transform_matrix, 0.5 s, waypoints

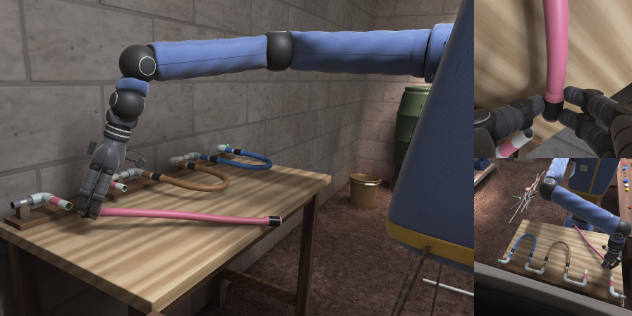R 768 392 66, 17 30 -94, -76 65 7, 18, tips 0 -21 175, 15 21 177, -15 17 178. Base. Camera -27 760 395, 65 -72 -24, -74 -67 4
matrix: -0.629 -0.759 0.170 0.768 -0.701 0.648 0.299 0.392 -0.337 0.069 -0.939 0.066; gripper: 0.018; thumb: 0.000 -0.021 0.175; index: 0.015 0.021 0.177; middle: -0.015 0.017 0.178
base: 0.000 0.000 0.000

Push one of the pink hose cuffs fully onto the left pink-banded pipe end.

matrix: -0.844 -0.461 0.274 0.776 -0.415 0.885 0.209 0.402 -0.339 0.063 -0.939 0.066; gripper: 0.003; thumb: 0.000 0.002 0.165; index: 0.015 0.002 0.170; middle: -0.015 -0.001 0.170
